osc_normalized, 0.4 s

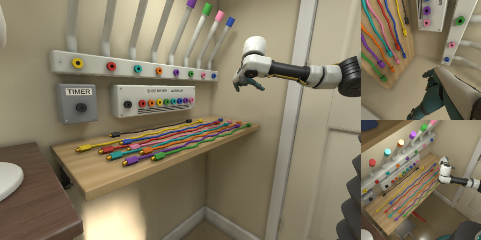R 344 -590 964, -45 -68 -58, 87 -49 -10, 72, tips 15 -12 123, 15 106 124, 6 44 75, -10 40 66, -22 39 60. Base. Camera 328 265 979, 37 -91 -20, -92 -38 3

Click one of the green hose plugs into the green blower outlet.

[0.000, 0.002, -0.235, 0.000, 0.000, 0.000, -0.49, 0.000, 0.000, 0.000, 0.000, 0.000, 0.000, 0.000, 0.000, 0.000, 0.000, 0.000, 0.000, 0.000, 0.000, 0.000, 0.000, 0.000, 0.000]
